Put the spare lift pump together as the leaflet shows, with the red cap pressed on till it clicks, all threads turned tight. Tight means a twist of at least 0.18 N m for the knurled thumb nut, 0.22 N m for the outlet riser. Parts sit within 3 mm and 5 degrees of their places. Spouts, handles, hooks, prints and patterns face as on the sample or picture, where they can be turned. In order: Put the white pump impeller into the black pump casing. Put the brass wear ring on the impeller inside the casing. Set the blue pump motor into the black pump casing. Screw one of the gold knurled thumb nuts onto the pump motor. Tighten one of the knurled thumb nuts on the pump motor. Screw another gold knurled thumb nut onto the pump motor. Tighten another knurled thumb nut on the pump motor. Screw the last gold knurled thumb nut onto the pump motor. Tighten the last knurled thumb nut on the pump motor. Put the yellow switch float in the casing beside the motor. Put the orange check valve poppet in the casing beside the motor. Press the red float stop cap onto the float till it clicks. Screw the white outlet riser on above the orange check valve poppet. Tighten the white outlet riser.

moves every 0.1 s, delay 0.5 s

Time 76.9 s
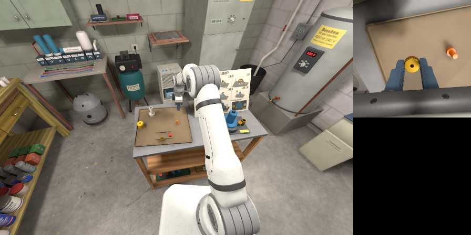C547 R510661418500600500502500400025e524556340

R552496496500483499500
R551497497500483500500
R550497498500483500500
R549498497500483499500
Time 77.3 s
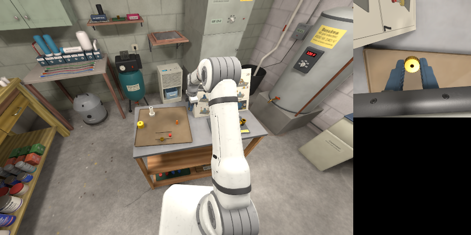C547 R534657412500600500530500405025e538547334

R548498497500484499500
R547499498500484500500
R546500498500484500500
R544501498500485499500
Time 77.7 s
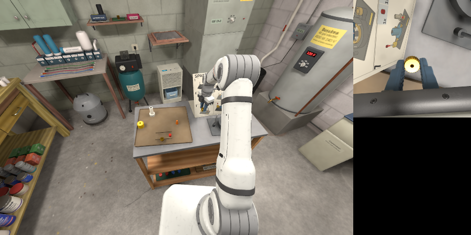C547 R556656410499600500553500415025e549545333

R542502498500486499500
R537505497500488500500
R530508498500490500500
R520508499500493500500
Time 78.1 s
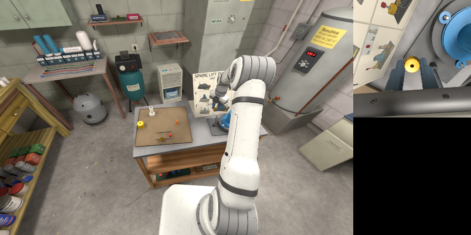C547 R577655408499600500572500431025e558547332

hold
hold
hold
hold
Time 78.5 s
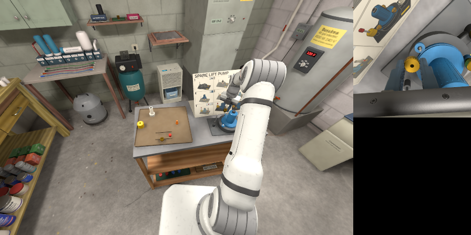C547 R592658407500600499583500445025e567550333

R500504499
R500507499499500500500
R500508500
R500507500499500499500
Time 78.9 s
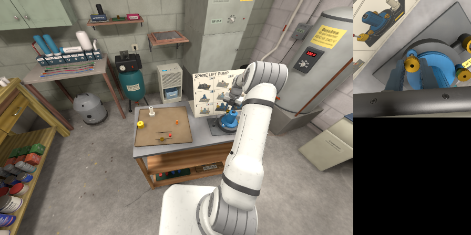C547 R595659407500600500585500447025e568551333

R500507500499500499500
R500506500499504500506
R500504500499523500500
R500501499500544499500
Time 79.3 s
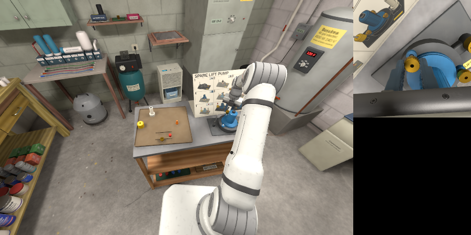C547 R595661407500600499585500447025e568552334

R500501500500554498500
R500501500500556499500
R500501500500556499500
R500500500500556499500
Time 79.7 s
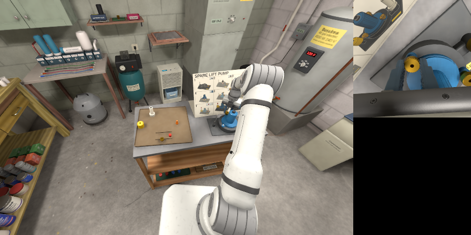C547 R595664407500600497577498436025e568554336

R500500500499556499500
R500500500499556499500
R500500500500556498500
R500500500500555498500
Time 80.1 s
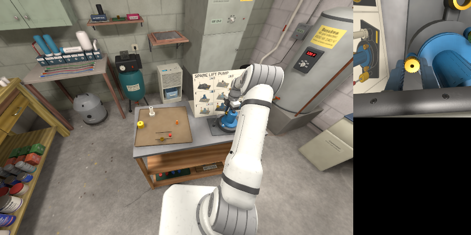C547 R595664407500600497516498401025e568554336

R500500500500555499500
R500500500500556499500
R500500500500556498500
R500500500500556498500
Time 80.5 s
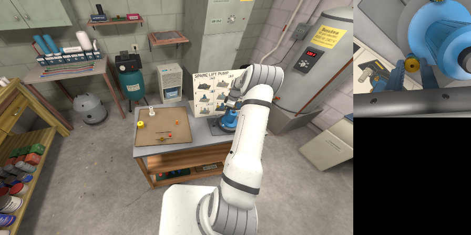C547 R595664407500600497430498429025e568554336

R500500500501556498500
R500500500501556498500
R501500500500556498500
R501500500500556499500
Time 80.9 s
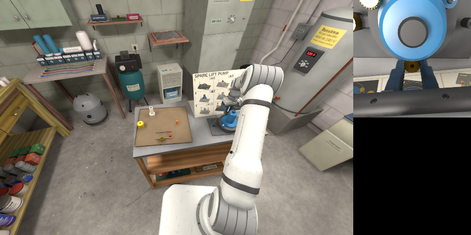C547 R595664407500600496400500503025e568554336

R501500500500556499500
R501500500500556498500
R501500500500556498500
R501500500500556498500
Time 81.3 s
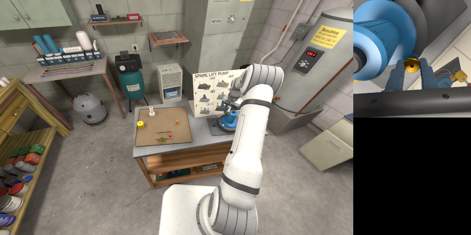C547 R595664407500600497435502576025e568554336

R500500500500556498500
R500500500500556498500
R500500500500556499500
R500499500500556499500
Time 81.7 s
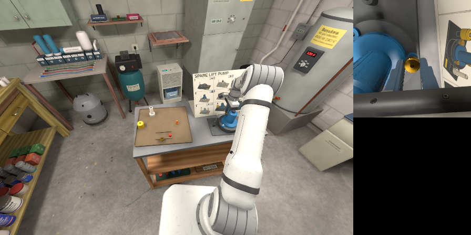C547 R595664407500600497513503599025e569554336

R500499500500556498500
R500499500500552498500
R500499500501532498500
R500499500501512499500
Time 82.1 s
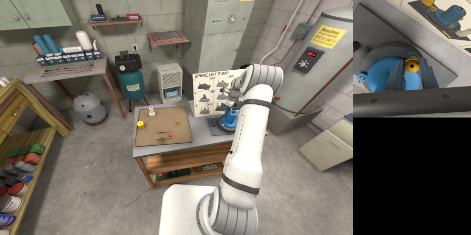C547 R595664407500600497576502565025e568554336

hold
hold
R500500500500502500510
R500500500500500500500
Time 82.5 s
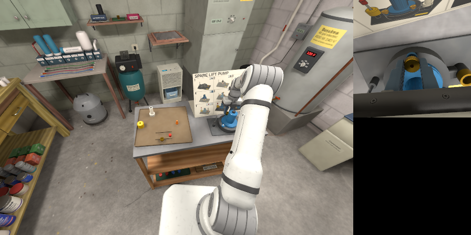C547 R595664407500600496600500494025e568554336

R500500500500480500500
R500500500500458501500
R500500499499447501500
R500500499500444501500
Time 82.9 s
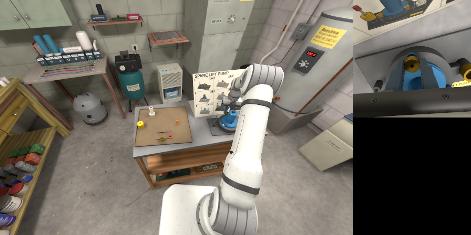C547 R595664407500600497599500489025e568554336

R500500500500444502500
R500499500500444502500
R500500500500444501500
R500499500500444501500
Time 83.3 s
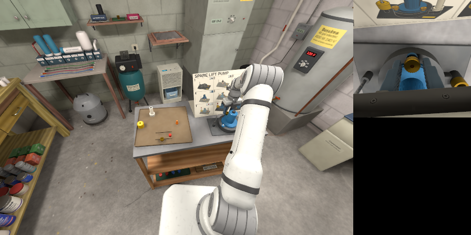C547 R595664407500600497593501538035e568554336

R500499500499444501500
R501500500499444501500
R500500500500444502500
R500500500500444502500
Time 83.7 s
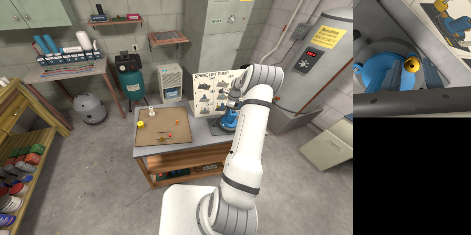C547 R595664407500600497543503590035e568554336

R500500499500444501500
R500500500500444501500
R500499500500445501500
R500499500500445501500
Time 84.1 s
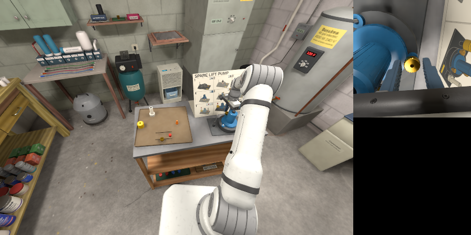C547 R595664407500600497453503588035e568554336

R500500500500444501500
R500500499499444502500
R500500499499444502500
R500500500500444501500
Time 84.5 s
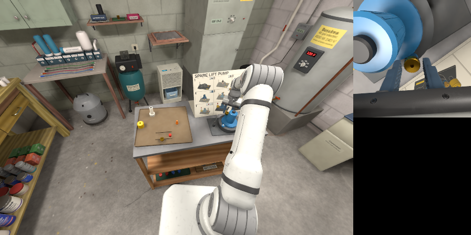C547 R595664407500600497403501525035e568554336

R500500500500444501500
R500499500500444501500
R500499500500444501500
R500499500500444502500
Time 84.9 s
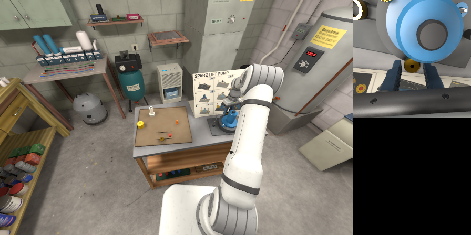C547 R595664407500600496416498445035e568554336

R500500500500444502500
R500500500500444501500
R500500500500445501500
R500500500500448501486
